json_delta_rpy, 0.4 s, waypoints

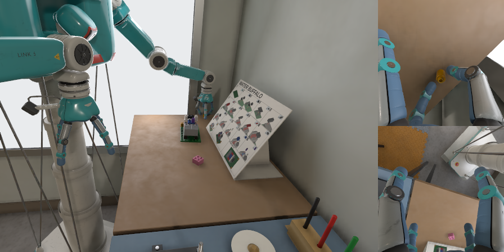R 272 -200 203, 0 1 -100, 0 100 1, 126, tips 0 -73 123, 72 0 123, 0 72 123, -72 0 123. L 421 580 25, 1 0 -100, -96 -27 -1, 28, tips 0 21 123, 93 0 112, 0 -21 123, -96 0 108. Base. Camera 624 -567 478, -22 88 -42, 96 27 6

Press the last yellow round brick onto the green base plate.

{"right": {"position": {"x": -0.1, "y": -0.1, "z": 0.0}}, "left": {"position": {"x": 0.6, "y": 0.0, "z": -7.4}, "rotation": {"roll": 0.1, "pitch": -0.1, "yaw": 0.0}, "grip": 0.23, "thumb": {"thumb_x": 0.0, "thumb_y": -0.4, "thumb_z": -0.5}, "index": {"index_x": 2.5, "index_y": 0.0, "index_z": -2.5}, "middle": {"middle_x": 0.0, "middle_y": 0.0, "middle_z": 0.2}, "ring": {"ring_x": -0.1, "ring_y": 0.0, "ring_z": -0.1}}, "base": {"forward": -0.1, "left": 0.0, "turn_left": 0.0}}
